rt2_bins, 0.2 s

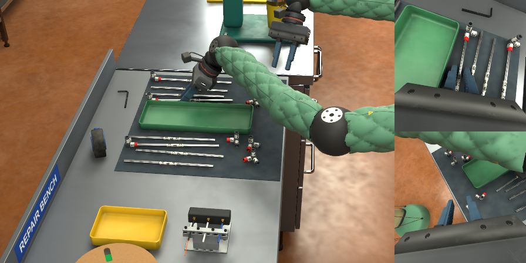R 864 414 1024, -28 56 -78, 89 45 0, 30. L 1066 628 898, 38 47 -80, 77 -63 0, 17. Camera -308 1536 1990, 66 -46 -60, -59 -80 -5

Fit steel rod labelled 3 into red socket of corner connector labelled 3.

0 128 128 128 128 128 128 184 128 128 132 128 128 128 204
